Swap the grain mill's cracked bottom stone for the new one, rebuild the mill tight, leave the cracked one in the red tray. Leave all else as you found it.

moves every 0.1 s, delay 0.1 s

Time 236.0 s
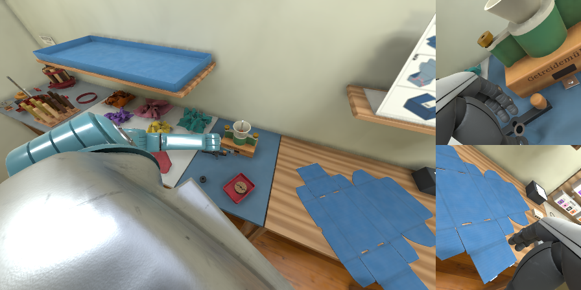C549 R633634220500600500574500568096t515488623i521606624m504606625e571591146 L500658372500600500493500400028t515475624i524433626m506432625e432586327 E547550

L500511500t500496500i499506500m500504500
Lt500496500i499506500m500504500
Lt500496500i500506499m500504500
L500500500t500496500i500506499m500504500
Lt500496500i500505500m500504500
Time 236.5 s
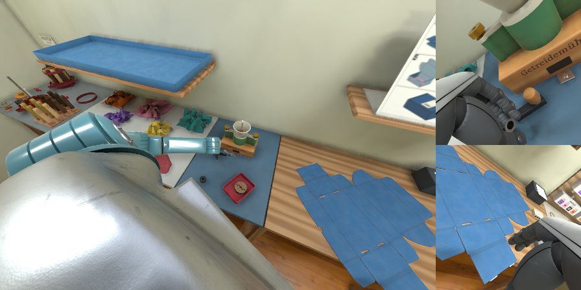C549 R633634220500600500574500568096t515488623i521606624m504606625e571591146 L500661372500600500493500400014t515469624i524442625m506438625e433587326 E547550

Lt500501500i500499500m500504500
Lm500504500
Lt500497499i500502499m500500499
Lt500492498i499505499m500501499
Lt500494499i499504500
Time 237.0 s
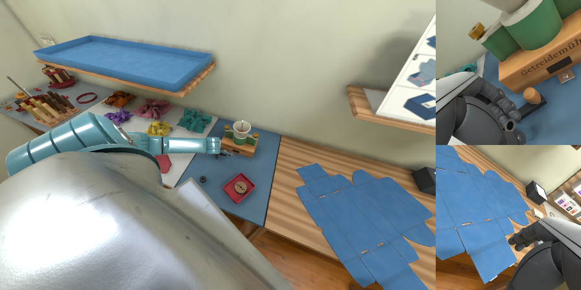C549 R633634220500600500574500568096t515488623i521606624m504606625e571591146 L500661372500600500493500400011t515468624i524443625m506441625e433587326 E547550

Lt500495499
Lt501494499i499504499m500503499
hold
L500495500501499500500
L500487500
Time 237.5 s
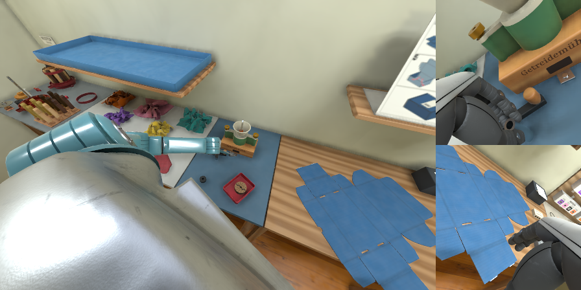C549 R633634220500600500574500568096t515488623i521606624m504606625e571591146 L500660372500600500494500400010t515467624i524444626m506441625e432587326 E547550

L501475501500501500500t501493498
L503462502500504500500i499504498
L508454505500505500500t501492498i499505498e493478516
L513452509500506500500t501491497m500503498
L518453512499507500500i499506498m500504498
